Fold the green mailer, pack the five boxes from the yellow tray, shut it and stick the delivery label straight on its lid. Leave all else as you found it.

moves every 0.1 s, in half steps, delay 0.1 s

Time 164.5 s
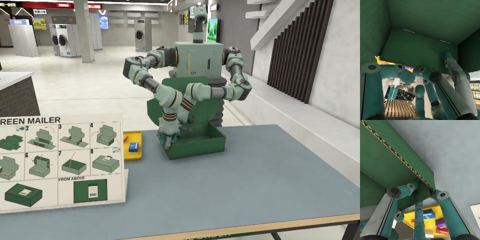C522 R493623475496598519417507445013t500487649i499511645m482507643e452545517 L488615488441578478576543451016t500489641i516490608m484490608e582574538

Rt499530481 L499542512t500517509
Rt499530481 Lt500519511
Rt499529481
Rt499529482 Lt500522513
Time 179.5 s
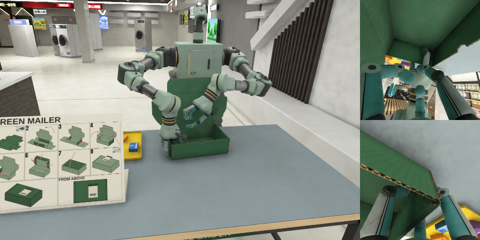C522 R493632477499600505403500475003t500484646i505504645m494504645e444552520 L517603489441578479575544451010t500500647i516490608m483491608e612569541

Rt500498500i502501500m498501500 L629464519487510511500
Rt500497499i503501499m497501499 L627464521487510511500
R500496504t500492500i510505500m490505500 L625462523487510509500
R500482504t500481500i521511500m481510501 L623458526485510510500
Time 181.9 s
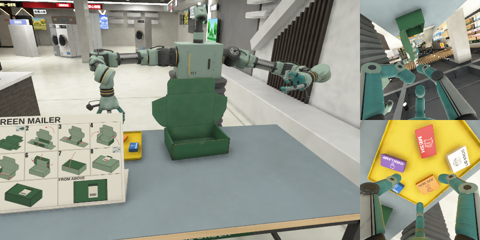C522 R418611500501600500484500599087t500448646i544526646m456525647e394544569 L633568527408524468536516408010t500500647i516490608m483491608e674563615

R357526559500570502500 L500498502
R400518542500550502500
R448508523
hold
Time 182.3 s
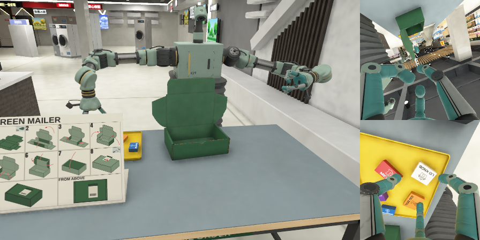C522 R396615509501600500521500598087t500448646i544526646m456525647e391545579 L633568527408524468536516408010t500500647i516490608m483491608e674563615

hold
hold
hold
hold
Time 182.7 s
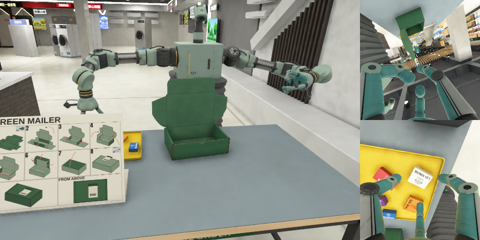C522 R396615509500600500522500597087t500448646i544526646m456525647e391545579 L633568527408524468536516408010t500500647i516490608m483491608e674563615

hold
L498498502
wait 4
R500498504 B500500501
R499498508500502500500 B500499503
R497498512 B500497505
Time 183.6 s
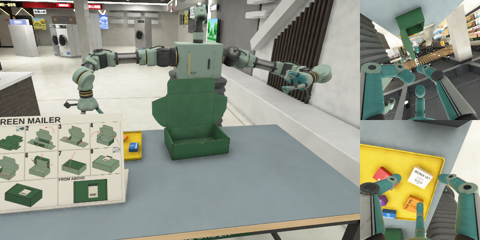C522 R396616509500600500522500598087t500448646i544526646m456525647e391545579 L633568527408524468536516408010t500500647i516490608m483491608e674563615

R494498517500504500500 B500496506
R492498521500504500500 B499496508
R491498527500506500500 B499495510
R491496531500506500500 B499494512
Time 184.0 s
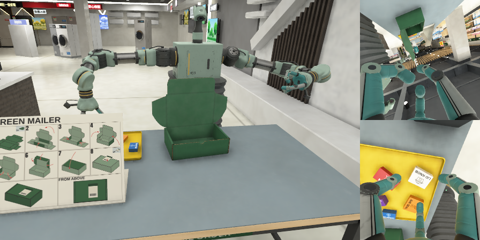C522 R396616509500600500522500598087t500448646i544526646m456525647e389545578 L633568529409524466538516409010t500500647i516490608m483491608e673563618

R490498535500506500500 B499493514
R488498537500506500500 B499493515
R488498541500508500500 B499492517
R486498544500510500500 B499491518
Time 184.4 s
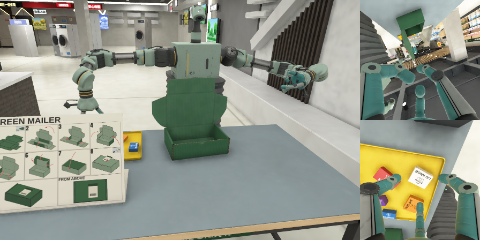C522 R396615509500600500522500598087t500448646i544526646m456525647e387545578 L634568533410524463542516410010t500500647i516490608m483491608e670563624

R487498548500510500500 B499490520
R483498552500510500500 B499490520
R485498554500510500500 B499489522
R484496556500510500500e489506553 Le500502496 B499489523
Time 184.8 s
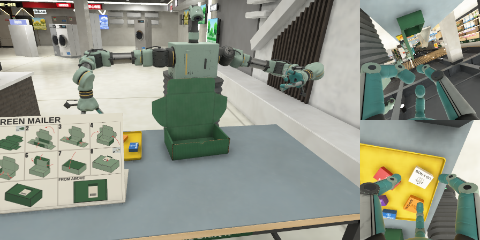C522 R396616509500600500522500598087t500448646i544526646m456525647e383544577 L635568539413524457547516413010t500500647i516490608m483491608e665563632

R484498556500512500500 B499489524
R482498558500512500500 B499488523
R482498560500512500500 B499488524
R480498562500512500500 B498488525
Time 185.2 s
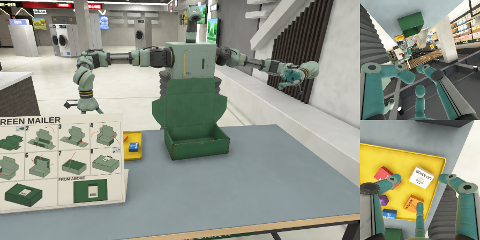C522 R396615508500600500522500598087t500448646i544526646m456525647e380545576 L636568546416523451553516417010t500500647i516490608m483491608e659563641

R482498562500512500500 B498488525
R482496564500512500500 B499487525
R482498562500512500500e494502561 B499488525
R482498560500512498500e494504561 B499488525
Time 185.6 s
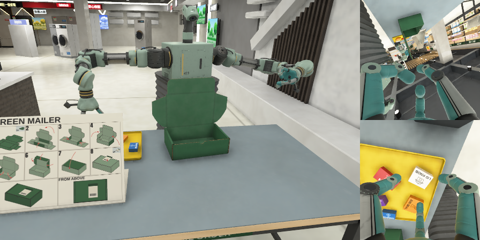C522 R396615509499600499521501598087t500448646i544526646m456525647e376545575 L636568554420524445559516421010t500500647i516490608m483491608e653563650

R482498560500512498500e494502561 B499488524
R482498560500512500500e496502559 B499488523
R482498556502512500500 B498489523
R483498554502512500500 B498489522
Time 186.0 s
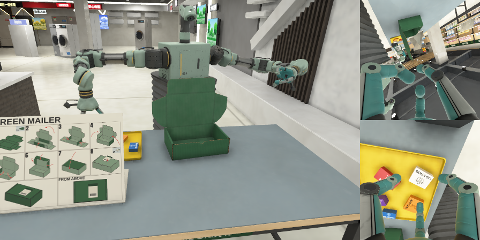C522 R396615509500600499522501598087t500448646i544526646m456525647e374545575 L636568561424524440564516425010t500500647i516490608m483491608e646563658

R485498552500510500500 B499490521
R485498550500510500500 B499490520
R487498548500510500500 B499491519
R486498544500508500500 B499491517
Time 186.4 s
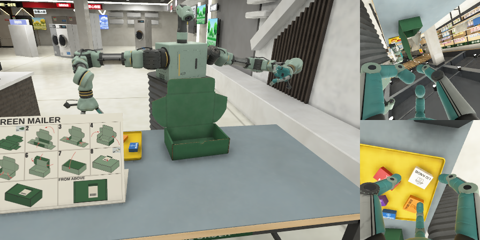C522 R396615509500600500522500598087t500448646i544526646m456525647e372544574 L635568567428524435569516429010t500500647i516490608m483491608e639563664

R486498542500508500500e500504542 B499492515
R488498537500508500500 B499493514
R489498533 B499494513
R493498529500506500500 B500495511
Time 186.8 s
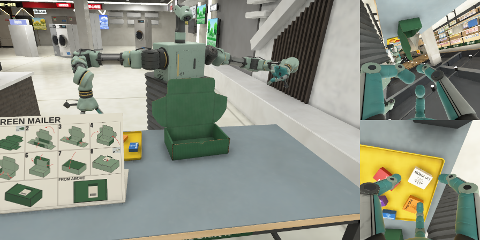C522 R395615509500600500522500597087t500448646i544526646m456525647e371545574 L634568572431524432572516432010t500500647i516490608m483491608e634563669

R494498523 B500496509
R496498519500504500500 B500497507
R495498515 B499497505
R495498513 B500498503
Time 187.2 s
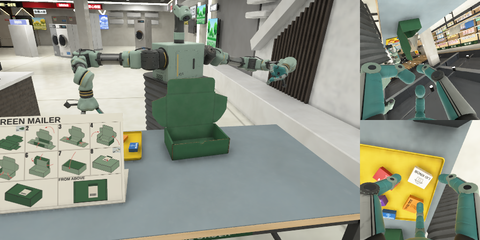C522 R396615509500600500522501597087t500448646i544526646m456525647e370545574 L634568574432524430573516434010t500500647i516490608m483491608e632563671

hold
hold
hold
hold
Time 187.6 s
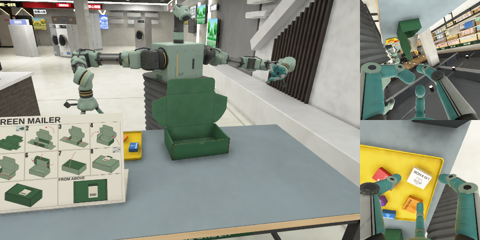C522 R395615510500600500522500597087t500448646i544526646m456525647e370544574 L634568574432524430574516434010t500500647i516490608m483491608e632563671

hold
hold
R543488484500468500500
R589478465500438500500
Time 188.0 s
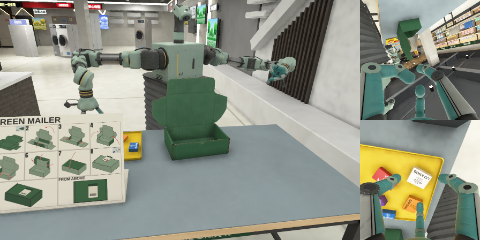C522 R396615509500600500519501598087t500448646i544526646m456525647e370544573 L634568574432524430574516434010t500500647i516490608m483491608e632563671

R626472451500412500500e510484384
R635470448500406500500
R635470448500406500500
R636470450500406498500
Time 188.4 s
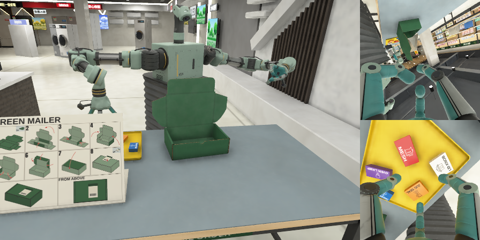C522 R419610500499600500466500594087t500448646i544526646m456525647e373541553 L634568574432524430574516434010t500500647i516490608m483491608e632564671

R640474450500408498500
R646480451500410498500
R652486450500412500500
R656490450500414500500
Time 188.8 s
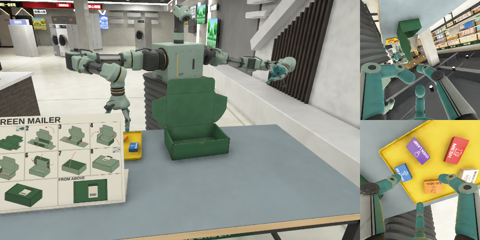C522 R443607491500600500422500563087t500448646i544526646m456525647e383541527 L634568574432524430574516434010t500500647i516490608m483491608e632563671

R656490450500416500500
R656490454500416498500e621528365
R657490462500418498500e631522380
R656492474500420498500e638510393
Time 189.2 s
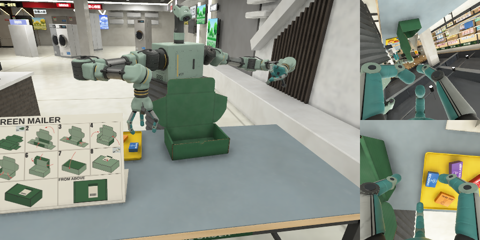C522 R471606483500600500402500518087t500448646i544526646m456525647e403546503 L634568574432524430574516434010t500500647i516490608m483491608e632563671

R653498507498428500500
R642506536498438500500
R605526546498458500500
R564542536500476498500
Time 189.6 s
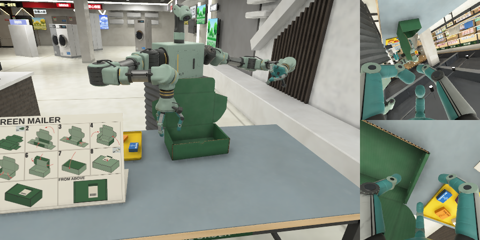C522 R495607486499600500402499479087t500448646i544526646m456525647e425548490 L634568574432524430574516434010t500500647i516490608m483491608e631563671

R526542517500490498500
R507534507
R498522500
R498520500
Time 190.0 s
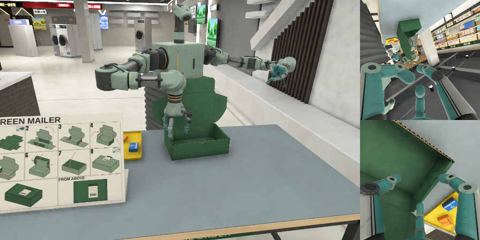C522 R499613488500600500403500475087t500448646i545526646m456526646e429551488 L634568575432524430574516434010t500500647i516490608m483491608e631563671

R498526500
R496530498m499501501
Ri500500501
R494528499m499500502
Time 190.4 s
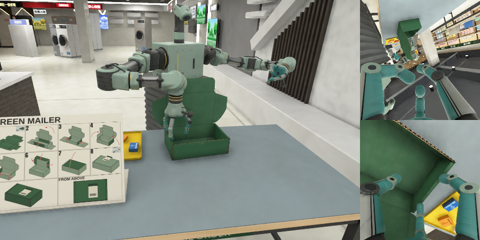C522 R500613488499600499403499475088t500448646i544526645m455526645e430551488 L634568575432523430574516434010t500500647i516490608m483491608e631563671

Ri501500502
Rm500500503
hold
Ri502499502
Ri502499502
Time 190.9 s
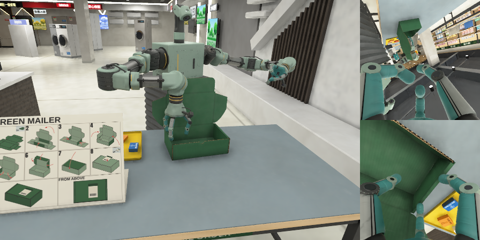C522 R500613488498600499403498475088t500448646i544526646m455526646e430551488 L634568575432523430574516434010t500500647i516490608m483491608e632563671

R492530501i502499503m500499503
R492534501
R492536499m500499503
R492540499i503500502
R492542499m500499503
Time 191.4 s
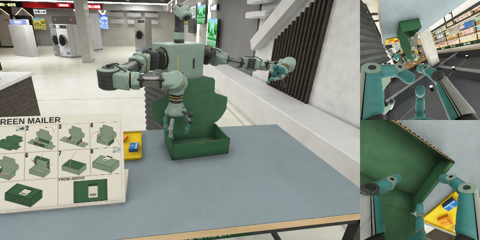C522 R500613488498600499403498475087t500448646i544526647m455526646e430551488 L634568575432523430574516434010t500500647i516490608m483491608e632563671

hold
hold
R490542499m500499504
Ri504499502
hold
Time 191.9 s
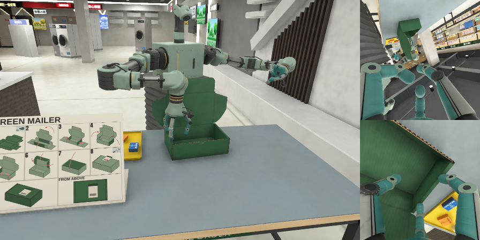C522 R500613488497600499403497475088t500448646i544526647m455526646e431551488 L634568575432523430574516434010t500500647i516490608m483491608e632563671

Ri505499502
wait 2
R492542501i505499502
R494542501
R496542500i506499502
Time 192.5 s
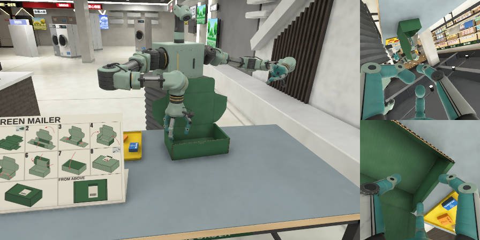C522 R500613488497600499403497475088t500448646i544526647m455527647e431551488 L634568575432523430574516434010t500500647i516490608m483491608e632563671

R496542500
R496544500m499498502
Rm499497502
Ri506497501m499496502
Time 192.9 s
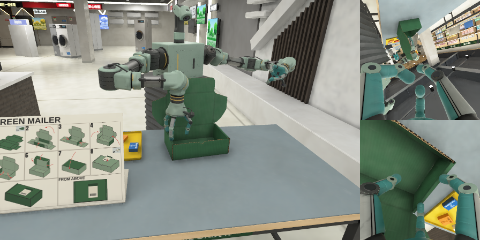C522 R500613488497600499403496476089t500448646i544528647m455528647e432551487 L634568575432523430574516434010t500500647i516490608m483491608e632563671

hold
Ri506496501m499495502
Rm499494502
Ri506495502m499494503
Ri507495502m499493503
Ri507494502
Rm499492503
Ri507494502
R498544500i507494502m498492503
Ri507494502
R500546502i507493502m498491503
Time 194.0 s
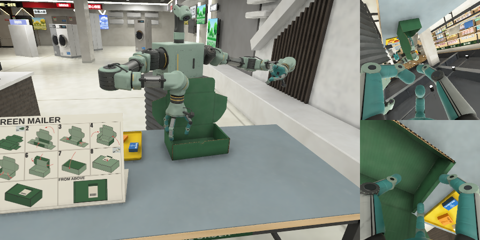C522 R500613488496600499403496476089t500448646i545527646m456528646e432551487 L634568575432523430574516434010t500500647i516490608m483491608e632563671

R502546502
hold
Ri507492502m497489503
Ri507491502m497488503
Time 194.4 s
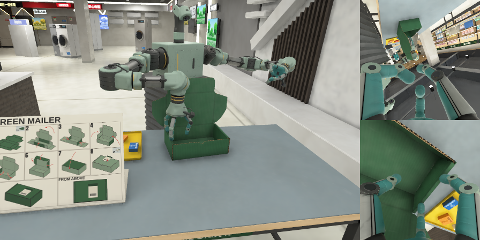C522 R500613488496600499403496476089t500448646i545528646m456529646e433551487 L634568575432523430574516434010t500500647i516490608m483491608e632563671

R500546500i507490502
Rm496487503
Ri507489502m496486503
hold
Ri507488502m496485503
hold
Rm495484502
Ri507487501m495483502
hold
R498540500i507486501m494482502
R494532499
R492520499m494482501
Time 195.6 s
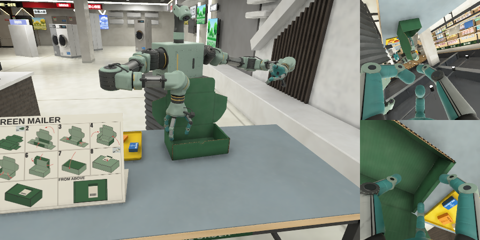C522 R500613488495600499403495476088t500448646i545526647m456527647e432551487 L634568575432523430574516434010t500500647i516490608m483491608e632563671

R494506499i507488500m494483501
R494494501i506491500
R494482501i504495500m495488500
R492468503i497505499m503507499
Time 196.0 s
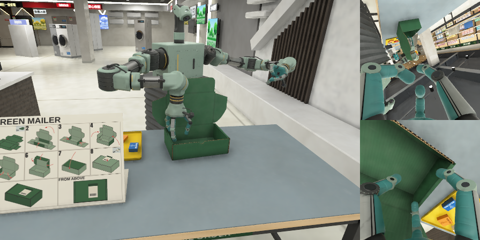C522 R500613487498600500403498475089t500448646i551514647m449510648e430551488 L635568574433524430574516434010t500500647i516490608m483491608e632563671

R494466503i494510500m505513499
R496478502i496508499m505514499
Ri497506500m502508499
hold
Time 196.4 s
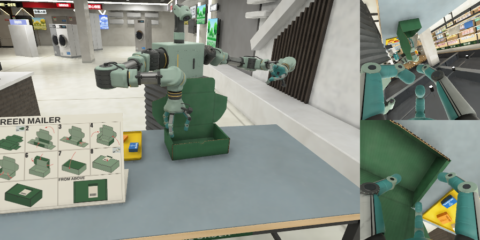C522 R499608488500600500403500475087t500448646i546524647m455524647e428549488 L634568575433524430574516434010t500500647i516490608m483491608e631563671

R498498500i499502500
hold
hold
R498498502
hold
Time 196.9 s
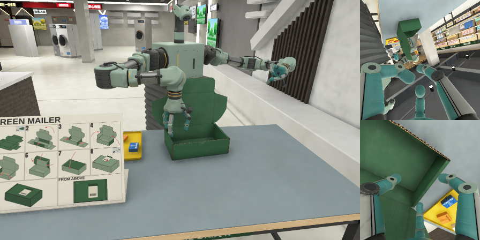C522 R499608488500600500403500475088t500448646i545525647m455525647e428549488 L634568574432524430574516434010t500500647i516490608m483491608e631563671

R498500500
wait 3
Rt500501500
Rt500513504i495499503m504498503
Rt500536505i486495507m513493507
Rt500557499i475490508m524486509
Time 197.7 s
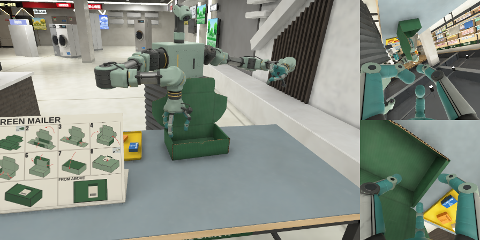C522 R499609488500600500403500475081t500455649i543525648m456525648e428549488 L634568574432524430574516434010t500500647i516490608m483491608e631563671

Rt500568483i473489506m525485506
Rt500550481i480491502m518489502
Rt500530482i489495500
Rt500506496i493496499m506496499
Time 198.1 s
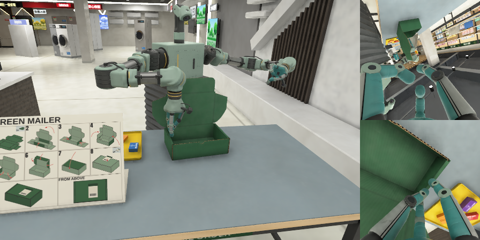C522 R499609488500600500403500475032t500526636i518515656m480511656e428549488 L634568574432524430574516434010t500500647i516490608m483491608e631563671

Rt500498502i494496496m506497497
Rt500489507i494494485m507496485
Rt500480510i499495467m504498467
Rt500473512i507500460m496503459
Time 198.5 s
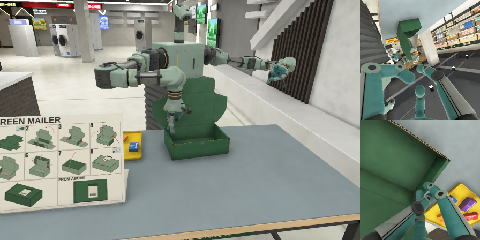C522 R499609488500600500403500475016t500526636i507508647m490505647e428549488 L634568574432524430574516434010t500500647i516490608m483491608e631563671

Rt500479507i510503469m492505468
hold
Rt500492503i503503496m497503496
Rt500497501i501501497m499501498
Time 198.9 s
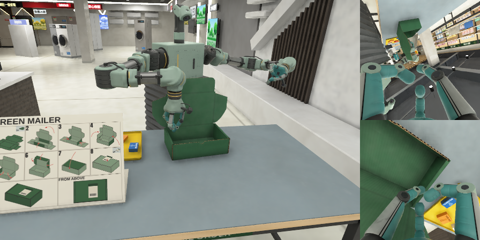C522 R499609488500600500403500475009t500502646i516509610m484508610e428549488 L634568574432524430574516434010t500500647i516490608m483491608e631563671

R498504500500500502500
R498528500495500515500
R496554500493500527500
R492566499493500529500
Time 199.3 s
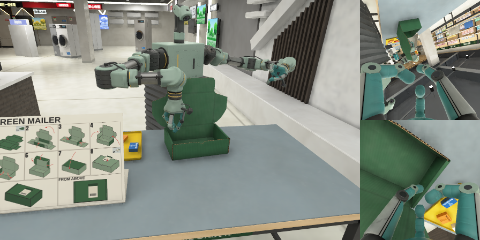C522 R499611488496600499403496475009t500500647i517509608m484509608e432550487 L634568575432524430574516434010t500500647i516490608m483491608e631563671

R488562497494500523500
R488548497
R490534499
R492524501
